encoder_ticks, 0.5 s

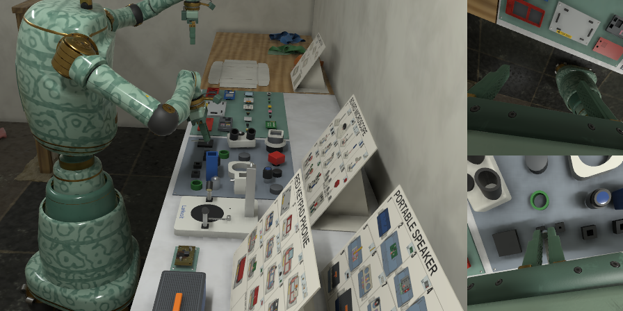R joints 68 27 -78 110 85 -117 124, 474 -85 76, 30 -3 -95, -13 -99 -1, 10. L joints 74 72 -39 100 158 -161 95, 438 458 294, 0 0 -100, 0 -100 0, 110. Torso joints 286. Base. Camera 388 -1740 826, 10 89 -44, 99 -10 3
2826,2351,1161,3305,3011,718,3461,10,2891,2872,1601,3188,3844,222,3126,110,286,0,0,2048

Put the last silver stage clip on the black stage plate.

2865,2578,1273,3393,3151,726,3310,0,2892,2872,1600,3189,3845,221,3127,110,285,0,0,2048
